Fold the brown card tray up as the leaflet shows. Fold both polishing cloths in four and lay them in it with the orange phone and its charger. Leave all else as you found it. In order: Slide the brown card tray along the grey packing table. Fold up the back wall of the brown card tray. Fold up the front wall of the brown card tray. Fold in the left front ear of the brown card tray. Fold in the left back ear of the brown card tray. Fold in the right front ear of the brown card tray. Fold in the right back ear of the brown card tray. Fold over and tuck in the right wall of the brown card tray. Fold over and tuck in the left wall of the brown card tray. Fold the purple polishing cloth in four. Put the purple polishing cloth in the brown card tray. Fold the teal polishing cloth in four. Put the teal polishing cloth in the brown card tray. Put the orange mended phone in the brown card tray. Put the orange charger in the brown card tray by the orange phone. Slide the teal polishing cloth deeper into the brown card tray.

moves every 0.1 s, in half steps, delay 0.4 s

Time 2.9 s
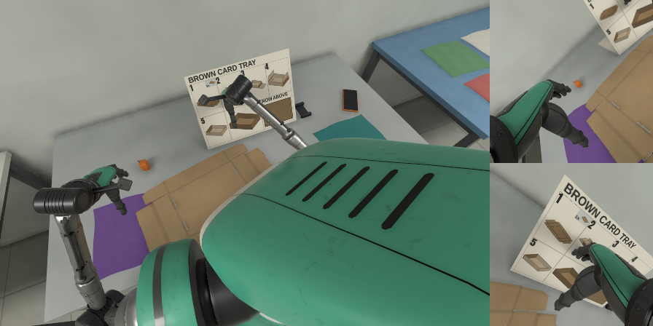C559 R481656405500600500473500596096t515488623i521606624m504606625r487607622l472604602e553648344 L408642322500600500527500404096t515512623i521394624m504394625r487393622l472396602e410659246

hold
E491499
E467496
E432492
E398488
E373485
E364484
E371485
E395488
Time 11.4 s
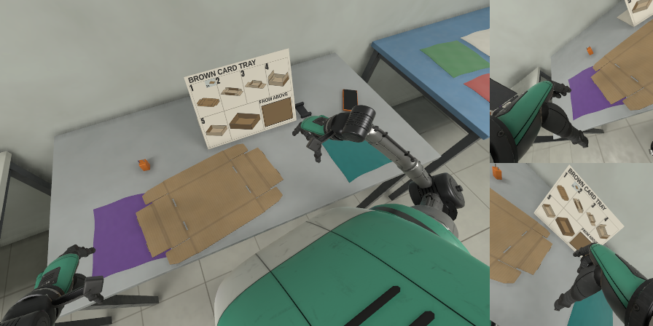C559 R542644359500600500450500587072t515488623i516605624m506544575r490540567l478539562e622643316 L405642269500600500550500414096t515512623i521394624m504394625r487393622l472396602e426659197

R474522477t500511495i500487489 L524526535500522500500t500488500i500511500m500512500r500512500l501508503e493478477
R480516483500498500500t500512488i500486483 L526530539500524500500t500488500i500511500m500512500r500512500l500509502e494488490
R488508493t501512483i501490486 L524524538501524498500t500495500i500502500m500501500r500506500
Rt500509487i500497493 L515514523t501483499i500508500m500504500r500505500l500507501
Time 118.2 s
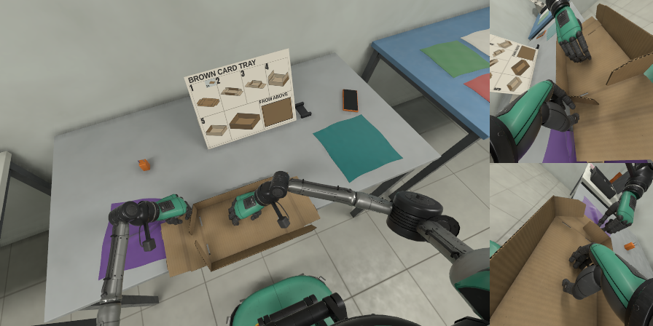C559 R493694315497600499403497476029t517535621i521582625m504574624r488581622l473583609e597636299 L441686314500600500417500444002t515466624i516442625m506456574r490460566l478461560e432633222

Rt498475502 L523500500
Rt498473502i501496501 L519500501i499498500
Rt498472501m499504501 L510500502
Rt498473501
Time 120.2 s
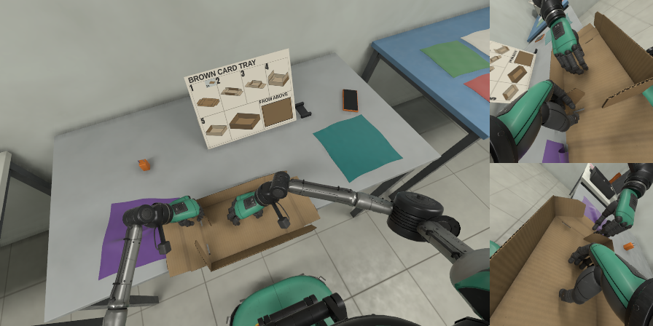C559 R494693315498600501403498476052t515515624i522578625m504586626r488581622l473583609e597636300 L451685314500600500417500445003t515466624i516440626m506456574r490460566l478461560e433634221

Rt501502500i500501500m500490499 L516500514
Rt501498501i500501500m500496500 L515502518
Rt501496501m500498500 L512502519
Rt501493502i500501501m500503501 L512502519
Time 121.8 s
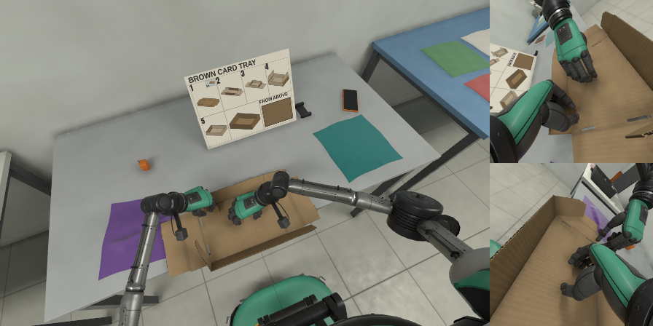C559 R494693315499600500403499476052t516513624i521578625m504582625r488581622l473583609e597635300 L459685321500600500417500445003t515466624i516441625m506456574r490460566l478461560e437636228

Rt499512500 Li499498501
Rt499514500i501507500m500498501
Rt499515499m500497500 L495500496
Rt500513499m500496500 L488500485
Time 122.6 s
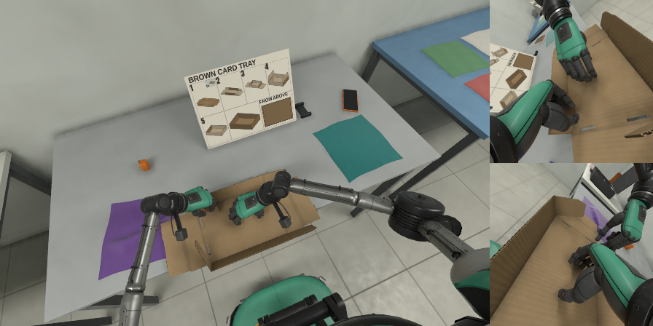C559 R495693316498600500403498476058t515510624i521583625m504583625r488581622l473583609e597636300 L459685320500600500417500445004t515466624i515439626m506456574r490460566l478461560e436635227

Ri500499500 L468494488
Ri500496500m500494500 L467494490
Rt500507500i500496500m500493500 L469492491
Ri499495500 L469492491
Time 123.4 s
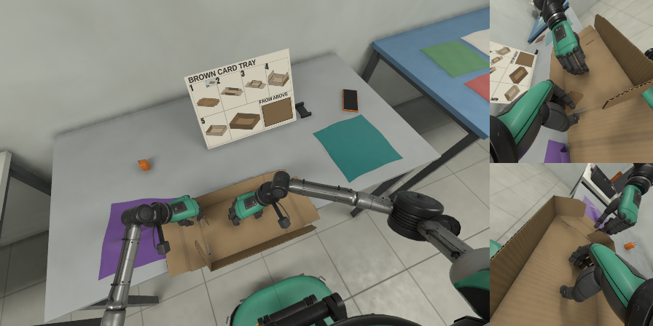C559 R494693315499600500403499476054t515514624i521584625m504580625r488581622l473583609e597636300 L448682312500600500417500445003t515466624i516441626m506456574r490460566l478461560e431633219

Ri500492500m500499501 L502458494498508499500i500492500
Ri500492499 L503456492498508499500
Ri500492499m500501500 L502468494498506499500
L501484498
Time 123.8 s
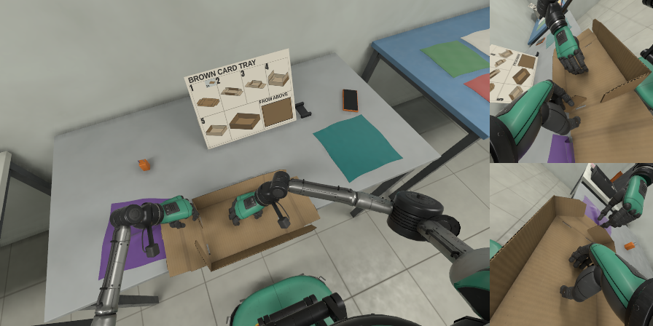C559 R494693315499600500403499476052t514514624i521584625m504578625r488581622l473583609e597636300 L447676310500600501415500448022t515479624i515428626m506456574r490460566l478461560e429630218

Rt502506500i500502500
Rt502505500i500505501m500500501
Rt502504500i500506501m500501501
R506516500i500506501 L505500504
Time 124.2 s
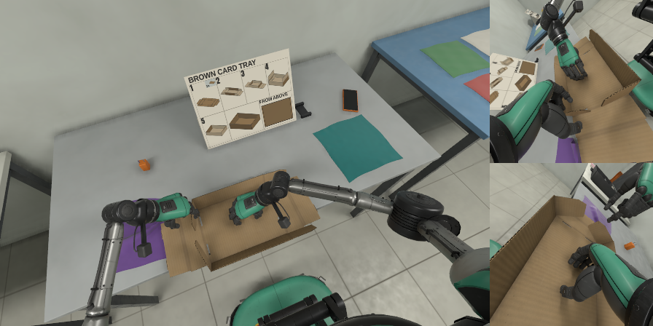C559 R495693315499600500403499476048t515515624i521575625m504579625r488581622l473583609e597635300 L447668309500600500412500452030t515484624i515423626m506456574r490460566l478461560e428628218

R508500501t502503500i500507501 L516498504
R510486502i500507501 L526498503
R510470502t500497500 L532496501
R508460501t499496500i500499500 L532496501
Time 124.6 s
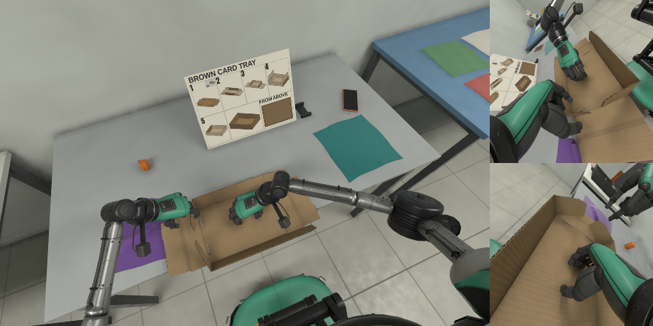C559 R495693316499600500403500476047t515516624i521577625m504580625r488581622l473583609e597635300 L448668309500600500412500452030t515484624i515423626m506456574r490460566l478461560e428628218

R508458501t499496500i500497499 L530494500
R514460503500502500500t499497500 L533500502500502500500e500500504
R523462502500504500500 L542506503500506500500
R532464499500508500500e538482506 L547510505500508500500
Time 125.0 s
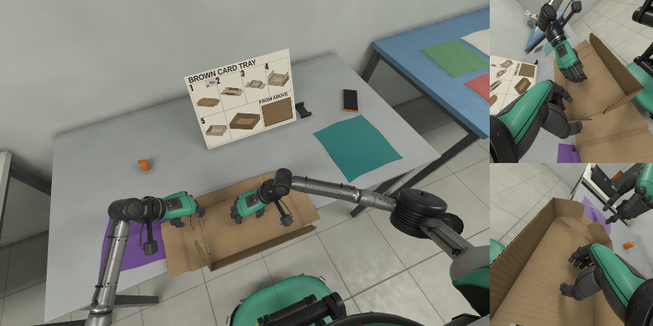C559 R497689316500600500403500476051t516516624i521583626m504580626r488581622l473583609e600634301 L453667309500600500412500452030t515484624i515423626m506456574r490460566l478461560e429629218

R535464498500508500500 L552510504500508500500
R535464498500508500500 L552512504502508501500
R535464498498508499500 L552512504501508498500
R536470490498508499500 L545518504501506498500
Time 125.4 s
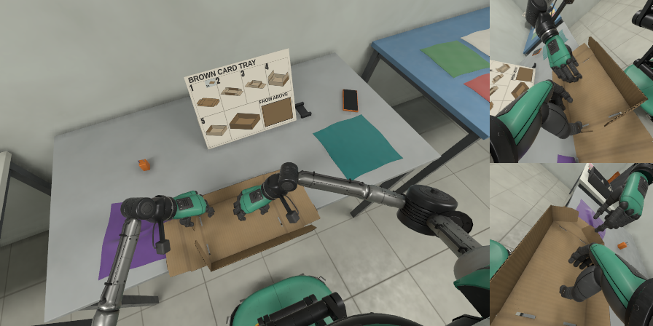C559 R501681316500600500402500479052t515513624i521580625m504580626r488581622l473583609e605631302 L461668310500600500411500455030t515484624i515423626m506456574r490460566l478461560e430630220

R540484472498508499500 L537524505
R541496458500510500500 L530532505
R543498452500510500500 L526534505
R541498451500510500500 L526534505
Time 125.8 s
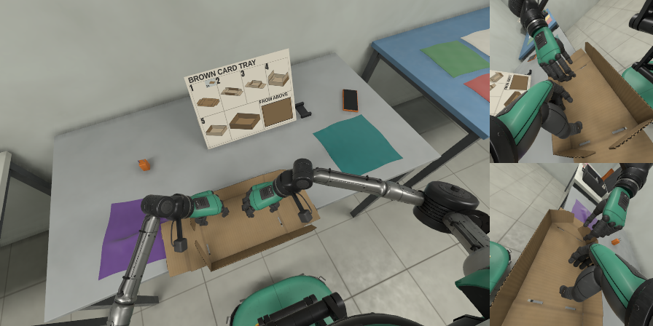C559 R509673315500600500401500485052t515513624i521580625m504580626r488581622l473583609e613628302 L472672311500600500408500460030t515484624i515422626m506456574r490460566l478461560e433633223

R541498453498510499500 L525534507
R541498451499510497500 L526534505
R543498452501510498500 L527534508
R543498452500510500500 L526534505
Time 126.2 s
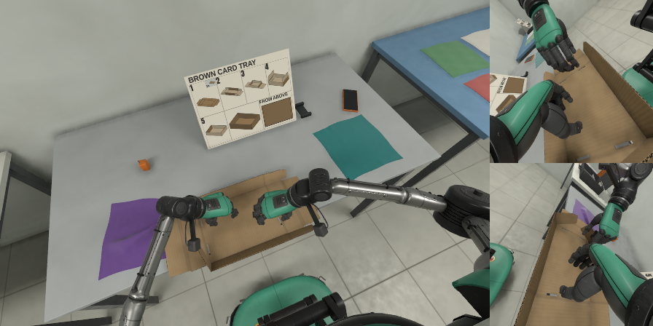C559 R517672306499600500400499492052t515513624i521580625m504580626r488581622l473583609e624627298 L477678312500600500408500460030t515484624i515422626m506456574r490460566l478461560e436636224

R543498454500508500500 L528532506
R533498463498506499500 L520526503
R516500480 L512514502
R504500495
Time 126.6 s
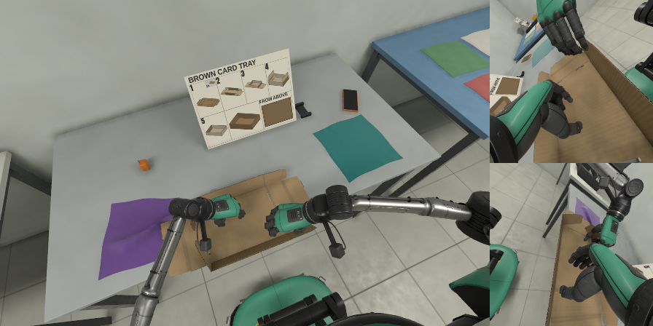C559 R525672296500600500400500499052t515513624i521580625m504580626r488581622l473583609e634625292 L482685313500600500408500460030t515484624i515422626m506456574r490460566l478461560e439639226

hold
hold
hold
hold
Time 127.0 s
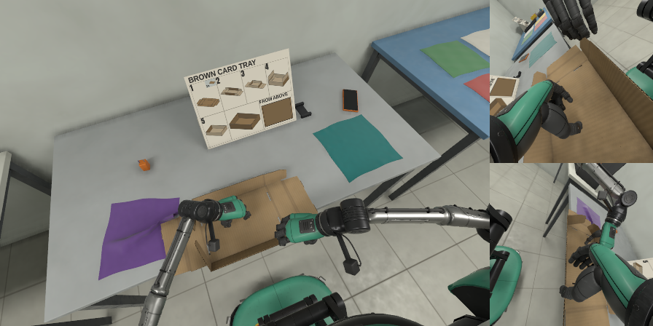C559 R530672292500600500400500502052t515513624i521580625m504580626r488581622l473583609e638623290 L485688314500600500408500460030t515484624i515422626m506456574r490460566l478461560e441640227

L499496497
hold
hold
hold
hold
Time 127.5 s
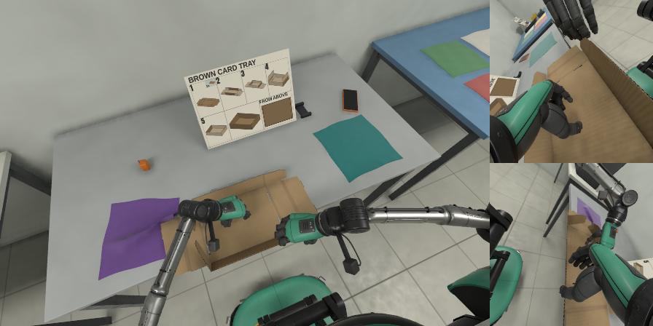C559 R530672292500600500400500502052t515513624i521580625m504580626r488581622l473583609e638623290 L485688314500600500408500460030t515484624i515422626m506456574r490460566l478461560e441640227

Rt499497500i499504501m500496498r500499500
Rt500490501i498512501m500479487r500485495l501493500
Rt500481500i496519500m501466468r501469479l504473493
Rt500479498i495519498m502471458r502462456l506457472
Rt500484498i496514498m502485467r502476453l505465455
Rm501496483r501491471l502484463
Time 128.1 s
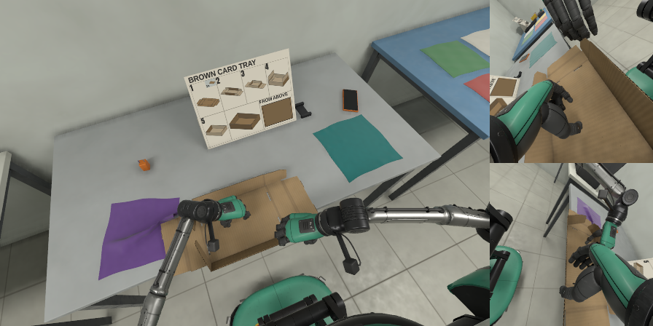C559 R530672292500600500400500502054t515510625i520585626m504573622r488577621l473581609e638623290 L485688314500600500408500460030t515484624i515422626m506456574r490460566l478461560e441640226

Rm500498493l500499480
Rm500500495r500500498l500501492
Rt500507502i500497501r500500496l500501495
Rt500513501i500492501 L501502498
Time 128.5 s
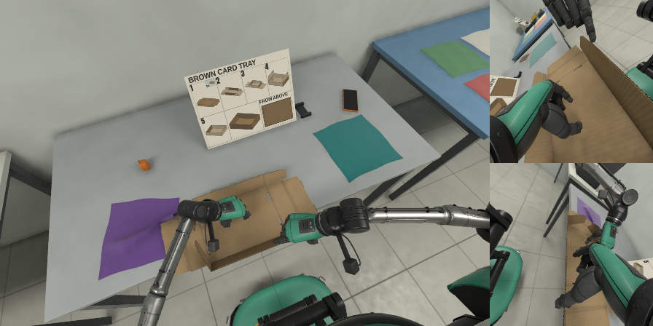C559 R530672292500600500400500502072t515488623i515605624m506543579r490540570l479538566e638623290 L485688314500600500408500460030t515484624i515422626m506456574r490460566l478461560e441640226

Rt500515501i500488501 L501506498
Rt500511500i500490500 L500510500
Rt500510500 L500510500
Rt500512500i500493499 L500512500
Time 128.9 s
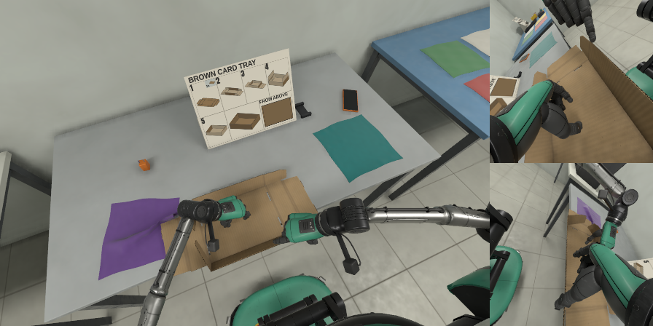C559 R530672292500600500400500502064t515494625i515600625m506544575r490540567l478539560e638623290 L485688314500600500408500460030t515484624i515422626m506456574r490460566l478461560e441640226

Rt500513500i500489500 L500512500
Rt500511500i500488500 L500514500
Rt500509500i500488500 L501514498
Rt500508500i500488500 L501514498
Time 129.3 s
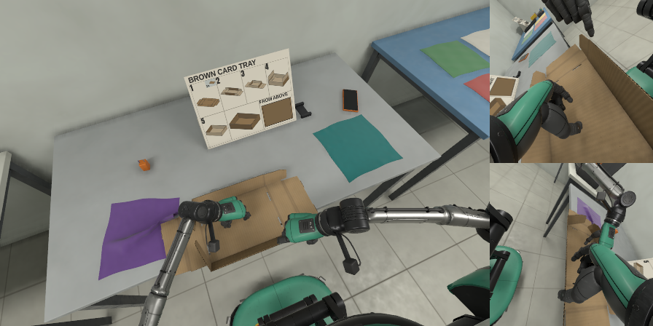C559 R530672292500600500400500502040t515511625i515587625m506544575r490540567l478539559e638623290 L485691314500600500408500460030t515484624i515422626m506456574r490460566l478461560e441641226

Rt500508500i500488500 L502512501
Rt500509500i500488500 L500512500
Rt500510500i500494500 L500516500
Rt500505500i500494500 L498520499
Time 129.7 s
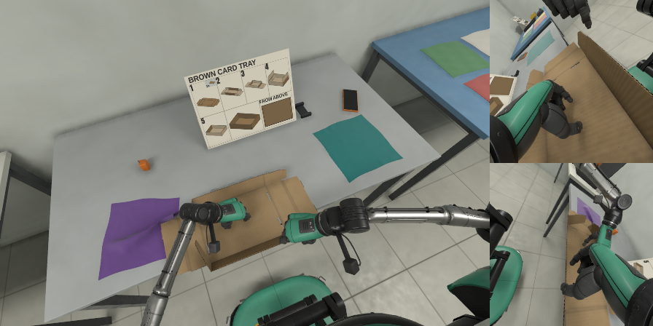C559 R530672292500600500400500502023t515521625i515574626m506544574r490540567l478539559e638623290 L485693313500600500408500460030t515484624i515423626m506456574r490460566l478461560e442641226

Rt500504500i500496500 L498522499i500498500
Rt500503499i500494499 L498524499
Rt501512496i502488496m500500497r500500497l501500498 Lt500498501
Rt500501500i500500499m500500499r500500499l501500500 Li499497500
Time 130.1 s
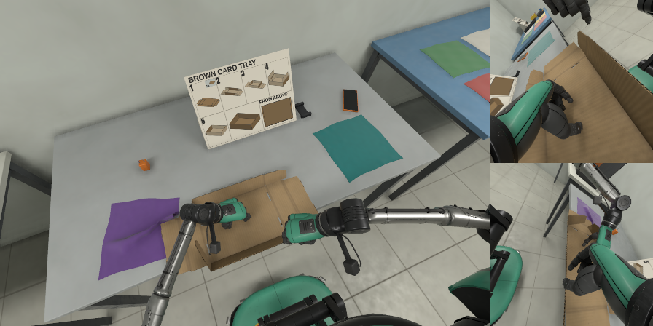C559 R530672291500600500400500502007t515532625i515563626m506543574r490540567l478539559e638623290 L485693314501600501408501460030t515485624i515424625m506456574r490460566l478461560e442641226

Ri500503501m500500501
Ri499506502m500500502 Li499496500
Rm500500501l500500501 Lt499497500
Li499496501
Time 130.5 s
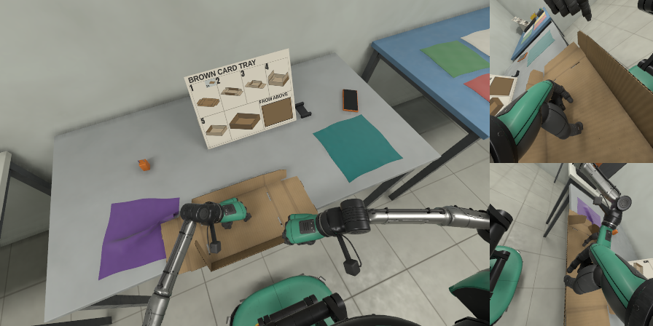C559 R530672291500600500400500502000t515537623i516555624m506544573r490540565l479539558e638623290 L485693314500600500408500460030t516485624i516424625m506456574r490460566l478461560e442641227

R495502507
hold
Li499495501
Lt499497500
Li498495501
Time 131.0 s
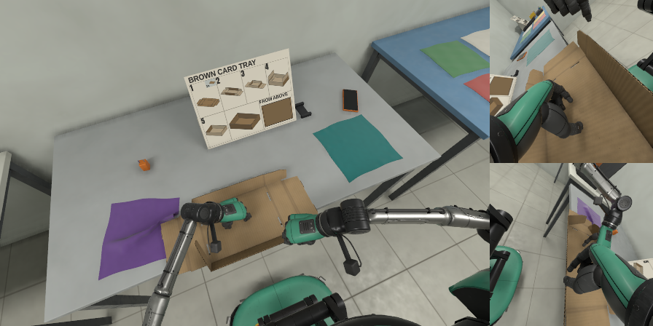C559 R530672291500600500400500502003t515534625i516559625m506544575r490540566l479539560e638623290 L485693314500600500408500460030t515485625i515423625m506456574r490460566l478461560e442641227

R500504500
R498514493500494500500 Lt498496500i498494500
R497522486500490500500
R495526483500488500500
R496528488500490500500 Li499494500
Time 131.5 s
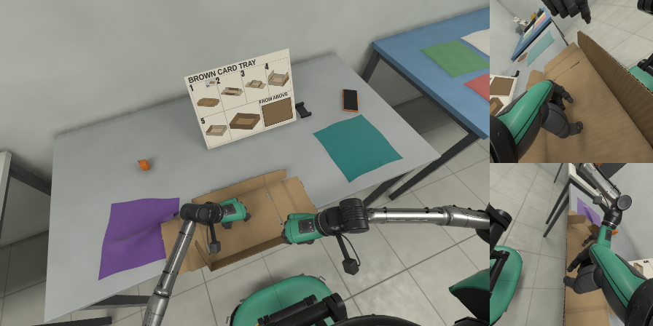C559 R529672291500600500400500502003t515534625i516559625m506544575r490540566l479539560e638624290 L485693314500600501408501460030t515485624i515424626m506456574r490460566l478461560e442641227

R495532496
R495536502
R494538504
R496532505 Li499494501
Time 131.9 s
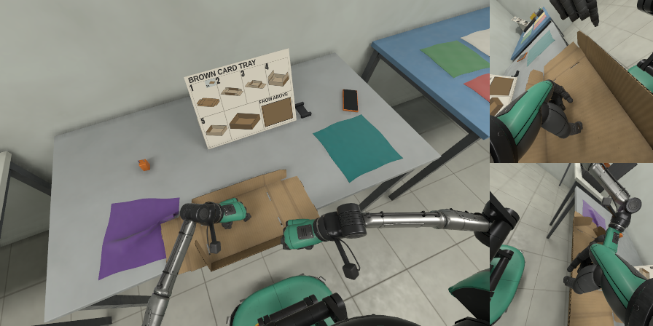C559 R529677288500600500400500494003t515534625i516559625m506544575r490540566l479539560e637625289 L485693314500600500408500460030t515484624i515423625m506456574r490460566l478461560e442641227

hold
R499506504
Li499493500
hold
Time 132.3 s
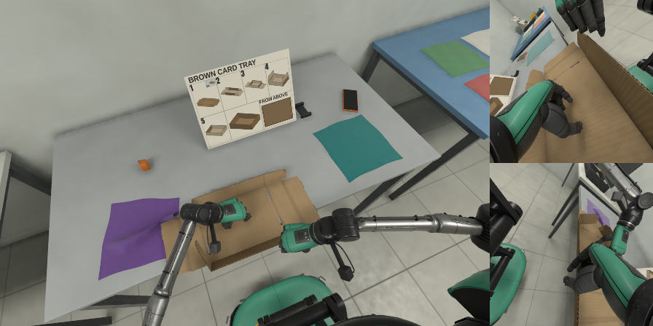C559 R528684288500600500400500494003t515534625i516559625m506544575r490540566l479539560e636628288 L485693314500600500408500460030t515484624i515423625m506456574r490460566l478461560e442641227

R498500506
R496498511
R493498519
R491498524
R490498528
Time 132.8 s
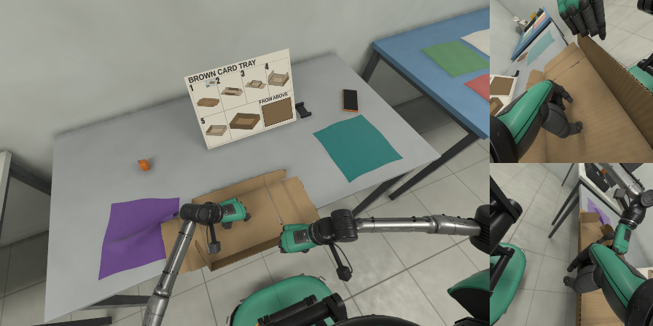C559 R528684288500600500400500494003t515534625i516559625m506544575r490540566l479539560e636628288 L485693314500600500408500460030t515484624i515423625m506456574r490460566l478461560e442641227

R489498530
R491500531
R491500531
R491500529
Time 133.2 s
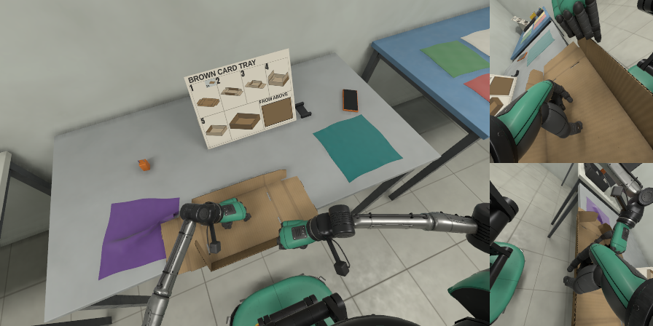C559 R527684292500600500400500494003t515534625i516559625m506544575r490540566l479539560e634628289 L485693314500600500408500460030t515484624i515423625m506456574r490460566l478461560e442641227

R491500524i499502501 Li499493501
R496502518
R496502511
hold
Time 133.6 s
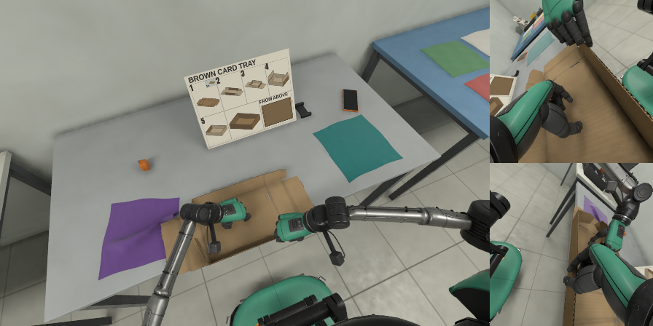C559 R525684297500600500400500494002t515534625i516558625m506544575r490540566l479539560e632628291 L485693314500600500408500460030t515484624i515423625m506456574r490460566l478461560e442641227

hold
Ri500501500 Li499492500
R506502500
R519504490i500501499
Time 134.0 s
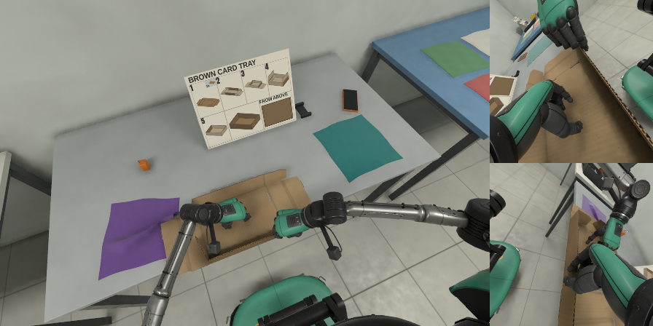C559 R524684299500600500400500494003t515534625i516560626m506544575r490540566l479539560e631629292 L485693314500600501408501460029t515484625i515423626m506456574r490460566l478461560e442641226

R530504481
R534504476
R536506483 Lt499498499
R537506497i500500501
R539506510
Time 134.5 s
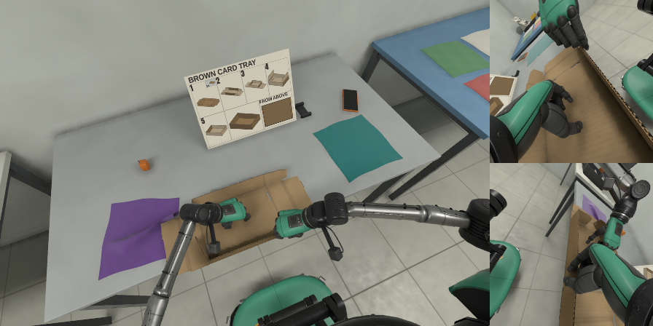C559 R526684297500600501400500494003t515534625i516560625m506544575r490540566l479539560e634627290 L485693314500600500408500460029t515484624i515422626m506456574r490460566l478461560e442641227

R539504515 Li499492500
R539506515 Lt498497500
R539506515
R539506515
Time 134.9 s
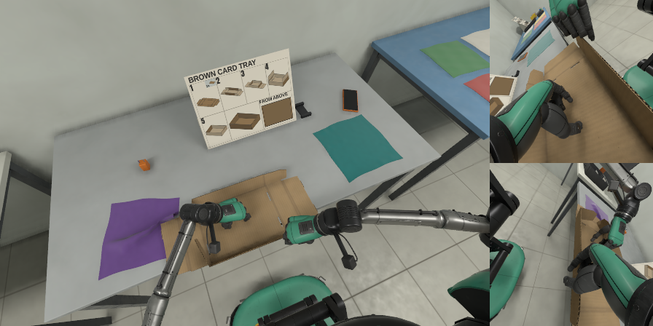C559 R534685294500600501400500494004t515534625i516560626m506544575r490540566l479539560e641623287 L485693314501600501408501460030t515484624i515423625m506456574r490460566l478461560e442641226

R539506515 Lt498498501
R532504512
R518504509
R505502504
